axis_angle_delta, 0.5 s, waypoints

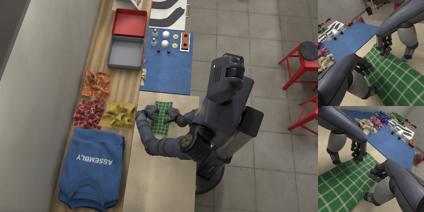R 307 -73 41, 17 10 -98, 64 -77 4, 38, tips 15 20 124, 21 73 125, 4 73 125, -13 74 122, -27 76 110. L 394 -45 40, -19 -3 -98, 1 100 -4, 37, tips 15 -21 124, 21 -73 125, 4 -73 125, -13 -74 121, -28 -75 109. Base. Camera 95 560 1784, 16 -36 -92, -90 -44 1

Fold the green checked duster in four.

right position: 0.0 0.0 -0.9; rotation: -0.23 0.11 -0.97 0.2; gripper: 3.8; thumb: 0.0 0.0 0.0; index: 0.0 0.0 -0.1; middle: 0.0 0.0 0.0; little: 0.0 0.0 0.0
left position: 0.0 0.1 -0.9; rotation: 0.65 0.09 0.76 0.1; gripper: 3.7; thumb: 0.0 0.0 0.0; index: 0.0 0.0 0.0; middle: 0.0 0.0 0.0; ring: 0.0 0.0 0.0; little: 0.0 0.0 0.0
base: 0.0 0.0 0.0
